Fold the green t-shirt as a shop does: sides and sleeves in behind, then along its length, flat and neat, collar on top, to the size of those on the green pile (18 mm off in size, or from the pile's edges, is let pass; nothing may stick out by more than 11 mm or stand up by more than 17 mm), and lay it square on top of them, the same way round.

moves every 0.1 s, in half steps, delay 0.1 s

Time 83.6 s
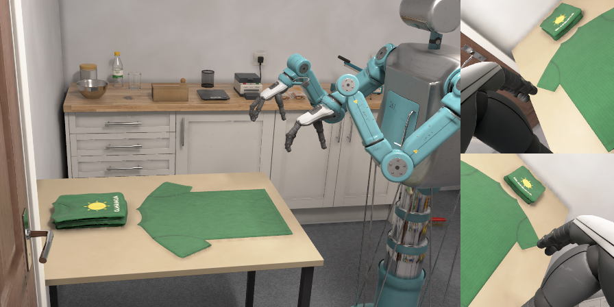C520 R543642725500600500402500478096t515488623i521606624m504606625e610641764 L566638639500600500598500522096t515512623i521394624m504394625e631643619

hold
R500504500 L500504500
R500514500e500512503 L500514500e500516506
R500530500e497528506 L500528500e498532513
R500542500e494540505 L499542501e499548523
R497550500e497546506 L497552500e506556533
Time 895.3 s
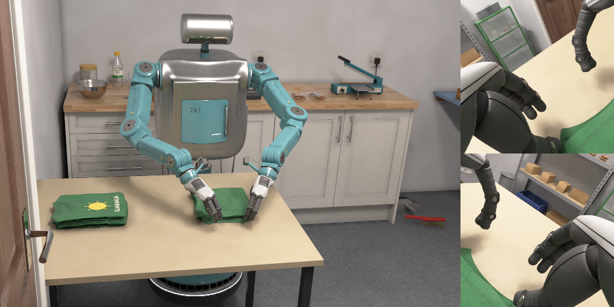C520 R497705646536593500543484411037t515521624i521573626m504572626e421660722 L525705653467593487505516599037t515479625i521428626m504427625e569650749

hold
hold
hold
R497492500495500507500 L501492501497502494500
R496484498490498512500 L503482503496502484500
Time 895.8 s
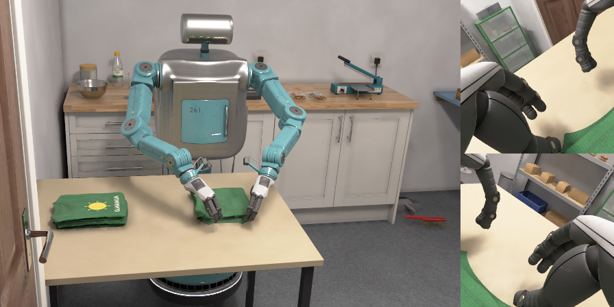C520 R497704646535594499544483412037t515521624i521573626m504572626e421660721 L526704652468594486506517598037t515479625i521428626m504427625e569649748

R494476500488496517500 L506476503495504480500e514474495
R493476504487496518500 L506476503495504477500
R490474504485496522500 L507472505495504474500
R488472505484494523500 L504470507495506472500
R488472505482494525500 L507472510494506470500
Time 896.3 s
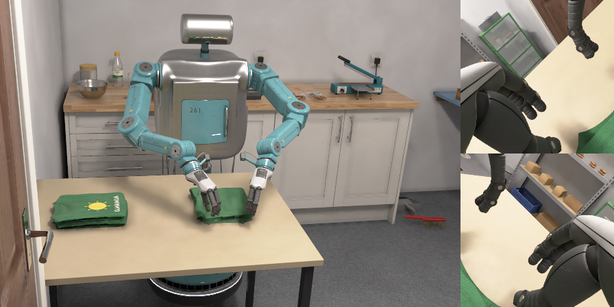C520 R494698646518598488550480416037t515521624i521573626m504572626e418657720 L528698653488598482514519597037t515479625i521428626m504427625e572643748

R486476508482494528500 L508476512494506467500
R483480508480494529500 L509482513493506466500
R481486509481492526500e483488494 L509486513491508467500
R477494510488484514500 L515496516495516483500
R473500512497476500500 L519500518497524500500
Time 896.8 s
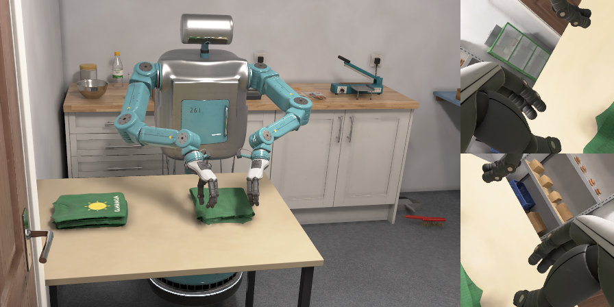C520 R489693647499596473561479424037t515521624i521573626m504572626e414655719 L531693656512596476527521594037t515479625i521428626m504427625e576640748

R470502514503472492500 L522500523498528510500
R467500517503470489500 L522500529500530511500
R464500520503470489500 L521500532500530511500
R464500523505472487500 L521500535498528513500
R465500524505474487500 L521500538498528513500
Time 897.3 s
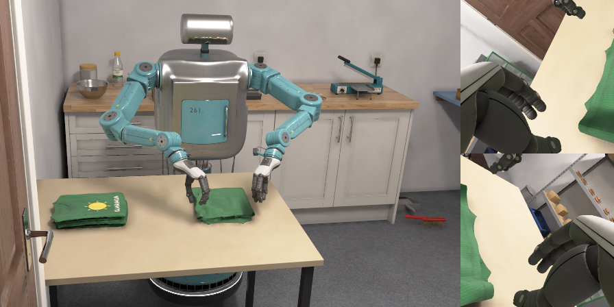C520 R481693652514596477577475441037t515521624i521573626m504572626e399654722 L536693663496596473548525584037t515479625i521428626m504427625e587637756

R464500525503474489500 L520502539500526511500
R464502525502474490500 L518500538500524511500
R466500526503476492500 L518500538501524510500
R468500524503480492500 L517500536500522508500
R471500524503482492500 L516502535500520508500
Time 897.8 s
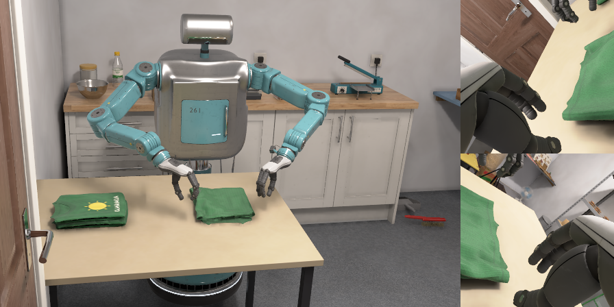C520 R472693659527595483585469458037t515521624i521573626m504572626e388653726 L541693673482595475562531572037t515479625i521428626m504427625e595639765

R474502522502482493500 L513502532500518508500
R478500518503484494500 L510500526500514506500
R487500509 L506500516500508503500
hold
hold
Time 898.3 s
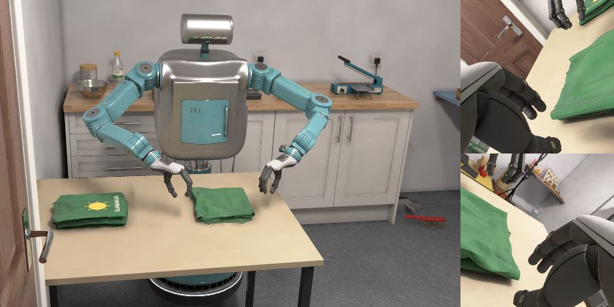C520 R468693663532594488588466466037t515521624i521573626m504572626e384655729 L543693678476594476567534566037t515479625i521428626m504427625e597643769

R500502500500500500500
hold
hold
R510498510501506501500
R518498522504512502500e489486500
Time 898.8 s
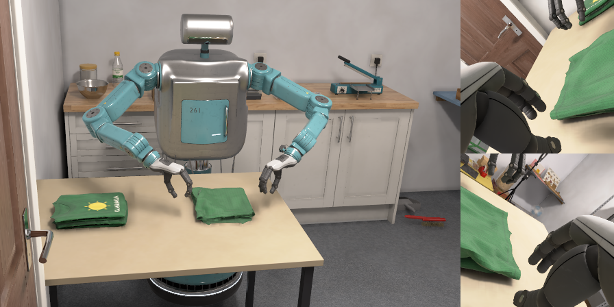C520 R469693664531594487587466464037t515521624i521573626m504572626e384654729 L543693678476594476567534566037t515479625i521428626m504427625e597643769

R524500529507516505500
R526500531505518506500
R528500534505522506500
R528498534508524506500
R530500535510524505500
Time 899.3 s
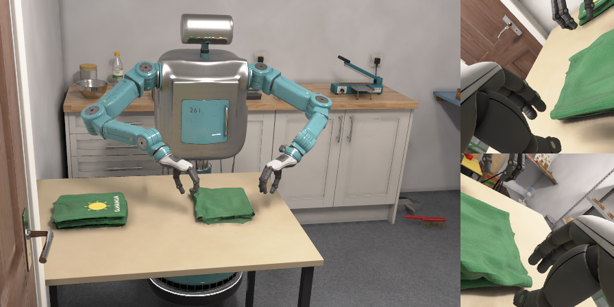C520 R475693672525596488581473448037t515521624i521573626m504572626e383653729 L543693678476594476567534566037t515479625i521428626m504427625e597643769

R531500534510526505500
R531500534510528507500
R530498532510530507500
R527498529510532507500
R524500526510532507500
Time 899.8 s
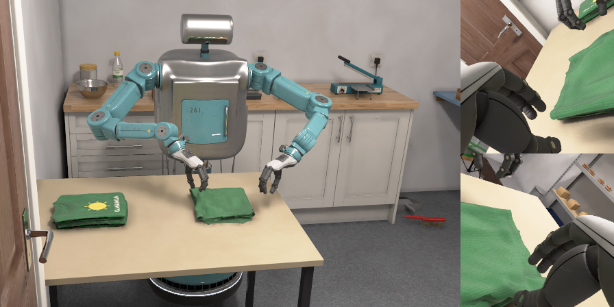C520 R483693680516598491566482427037t515521624i521573626m504572626e390658728 L543693678476594476567534566037t515479625i521428626m504427625e597643769

R520498522511532509500
R518500519511534509500
R514498515511534509500
R508500509510532507500
R504508502508522506500
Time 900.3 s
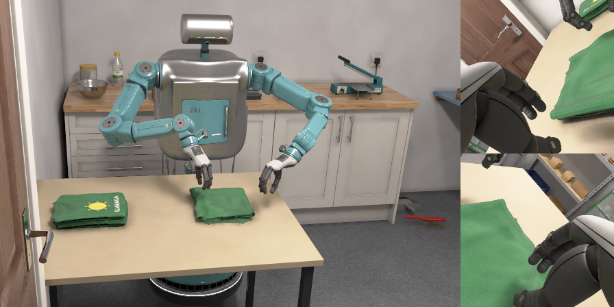C520 R486693685508600497543494410037t515521624i521573626m504572626e402661725 L543693678476594476567534566037t515479625i521428626m504427625e597643769

R503520500
R501532501
R499540501e495510507
R500538500 Le501494499
R500532500
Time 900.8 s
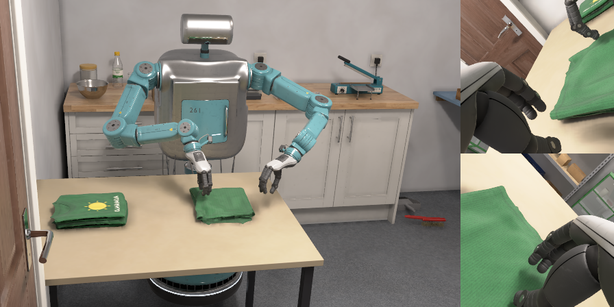C520 R487701685506600499539496408037t515521624i521573626m504572626e403664726 L543694678476594476567534566037t515479625i521428626m504427625e597642769

R500526500
R500522500
R500518500
R500516500
R500514500
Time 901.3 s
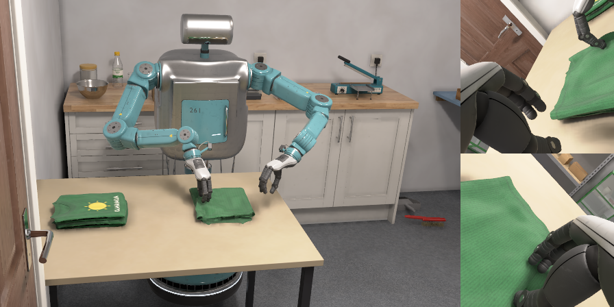C520 R487706685506600499539496408037t515521624i521572626m504572626e403666728 L543693678476594476567534566037t515479625i521428626m504427625e598642769

R500512500
R500510500
R500508500
hold
hold
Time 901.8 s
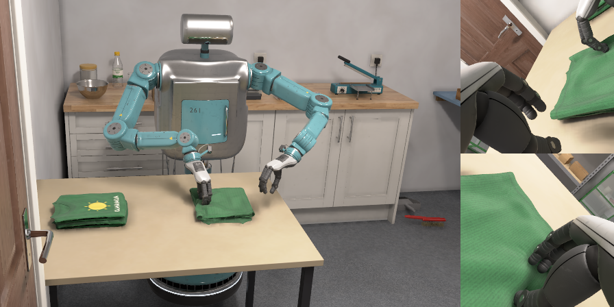C520 R487708685506600499539496408036t515521624i521572626m504572626e403667728 L543693678476594476567534566037t515479625i521428626m504427625e598642769

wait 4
R500488500
R500472500
R500464500500498500500
R499464499500494500500
R499466499500486500500
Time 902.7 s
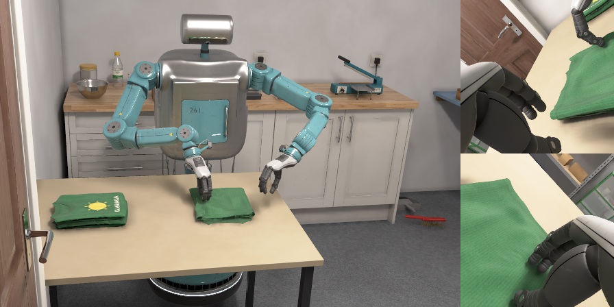C520 R486702685506600499541496409036t515521624i521572626m504572626e403665727 L543693678476594476567534566037t515479625i521428626m504427625e598642769

R499468499500476500500
R500470497500470500500
R497472497500470500500
R497474497500470500500
R497476497500468500500e482470489
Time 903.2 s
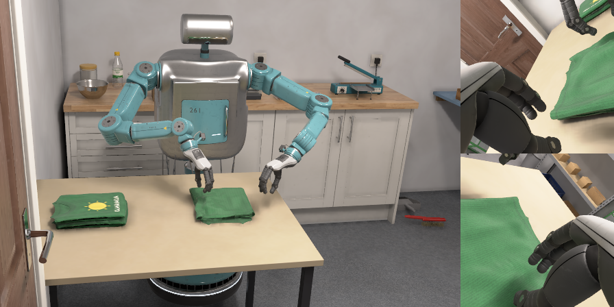C520 R486695685506600500562496421036t515521624i521572626m504572626e399659724 L543693678476594476567534566037t515479625i521428626m504427625e598642769

R497480494500468500500
R497484494500470500500
R496490496500474500500
R496492496501478499500
R496496496501480499500
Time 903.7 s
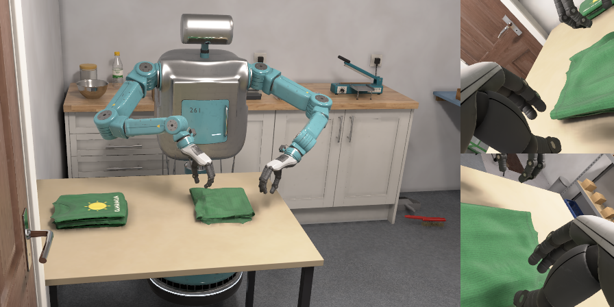C520 R485691684506600502580496439036t515521624i521572626m504572626e396654723 L543693678476594476567534566037t515479625i521428626m504427625e598642769

R497498497500484500500
R499500499500490500500
hold
hold
R504500499497494500500t500498500i500502500m500502500 L504498507
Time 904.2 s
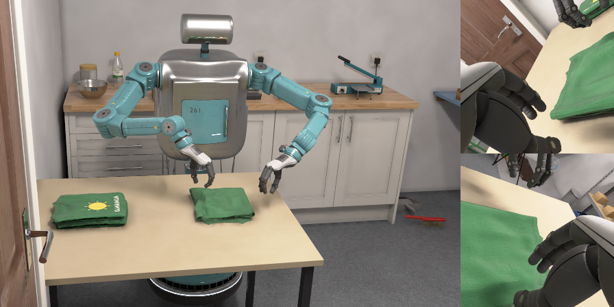C520 R485691683506600502584496446036t515521624i521572626m504572626e395653722 L543693678476594476567534566037t515479625i521428626m504427625e597642769

R508500500496488501500t500492500i500508500m500508500 L508496517500498500500
R513500502494482500500t500487500i500513500m500513500 L512494522500496500500
R514500503494480500500t500484500i500516500m500516500 L512492525500494500500
R515502502494480500500t500482500i500517500m500517500 L512492527501494499500
R517502503494478500500t500484500i500517499m500517499 L513492532501494499500
